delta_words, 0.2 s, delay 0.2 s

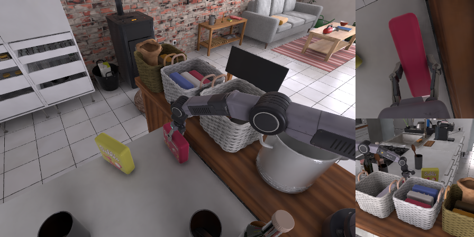R -14 590 515, -11 98 19, 86 0 51, 49. Camera 1624, -1 69 73, 100 1 0

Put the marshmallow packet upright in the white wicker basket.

R left 7 up 44 near 17 tipnear 3 tipright 1 close 11
